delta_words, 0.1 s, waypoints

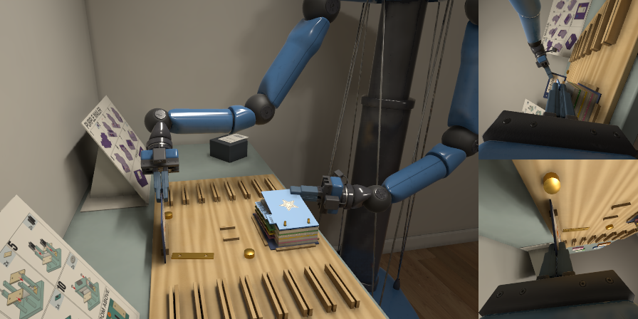R -189 382 734, 16 67 -72, 98 0 22, 6. L 157 408 815, -100 -4 8, -3 99 13, 2. Base. Camera 489, 0 36 93, 100 -1 0

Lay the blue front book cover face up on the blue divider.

R up 1 tipright 1 close 6 L up 1 open 14 B500500500
